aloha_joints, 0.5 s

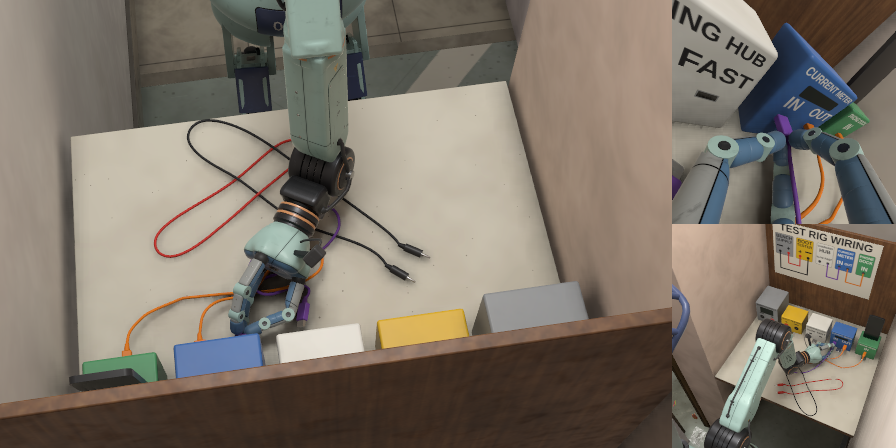R joints 2 50 110 -146 68 -108, 625 -151 39, 82 -54 -19, -51 -84 20, 2, tips 0 -7 143, 9 9 146, -7 2 148. Torso joints 266. Base. Camera 1125 -98 1328, -44 6 -90, 16 99 -1
[0.033, 0.866, 1.916, -2.555, 1.194, -1.890, 0.01, 0.000, -0.007, 0.143, 0.009, 0.009, 0.146, -0.007, 0.002, 0.148, 0.266, 0.000, 0.000, 0.000]

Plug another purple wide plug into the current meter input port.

[0.031, 0.852, 1.936, -2.553, 1.201, -1.886, 0.20, 0.000, -0.021, 0.147, 0.018, 0.010, 0.147, -0.021, 0.013, 0.147, 0.266, 0.000, 0.000, 0.000]
